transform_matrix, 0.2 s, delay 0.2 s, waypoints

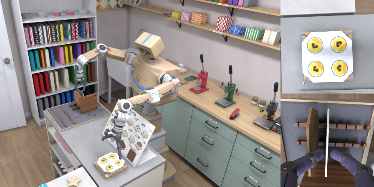R 500 -355 1016, 0 0 -100, -100 -7 0, 10, tips 0 -13 146, 0 13 146. L 602 428 996, 34 3 -94, 9 -100 0, 126, tips 0 102 126, 0 -102 129. Base. Camera 1112 1469 2031, -49 -73 -48, -84 54 5
right matrix: 0.074 -0.997 -0.002 0.500 -0.997 -0.074 0.002 -0.355 -0.002 0.002 -1.000 1.016; gripper: 0.010; thumb: 0.000 -0.013 0.146; index: 0.000 0.013 0.146
left matrix: 0.935 0.095 0.341 0.602 0.089 -0.996 0.033 0.428 0.342 -0.001 -0.940 0.996; gripper: 0.126; thumb: 0.000 0.102 0.126; index: 0.000 -0.102 0.129
base: 0.000 0.000 0.000

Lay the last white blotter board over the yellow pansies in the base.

right matrix: 0.062 -0.998 0.008 0.500 -0.998 -0.062 0.002 -0.354 -0.001 -0.008 -1.000 1.017; gripper: 0.000; thumb: 0.000 -0.006 0.146; index: 0.000 0.006 0.146
left matrix: 0.934 0.102 0.343 0.601 0.095 -0.995 0.037 0.428 0.345 -0.002 -0.938 0.996; thumb: 0.000 0.096 0.131; index: 0.000 -0.095 0.134
